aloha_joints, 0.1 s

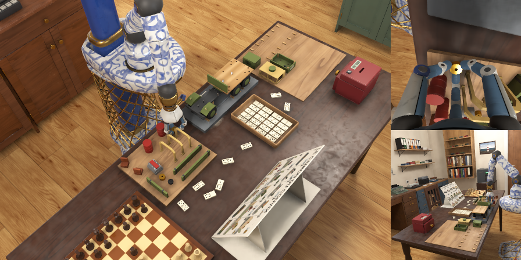R joints 19 34 -6 133 14 14 -17, 356 -139 32, 0 0 -100, 93 -36 0, 20, tips 0 -18 146, 16 9 146, -15 8 146. Torso joints 529. Base. Camera 1156 -804 1398, -42 42 -80, 76 65 -6
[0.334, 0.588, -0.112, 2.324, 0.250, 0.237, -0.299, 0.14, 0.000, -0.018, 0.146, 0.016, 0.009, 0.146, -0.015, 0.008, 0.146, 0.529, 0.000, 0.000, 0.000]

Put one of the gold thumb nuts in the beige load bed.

[0.333, 0.588, -0.112, 2.324, 0.250, 0.237, -0.299, 0.03, 0.000, -0.012, 0.144, 0.009, 0.005, 0.143, -0.007, 0.004, 0.143, 0.529, 0.000, 0.000, 0.000]
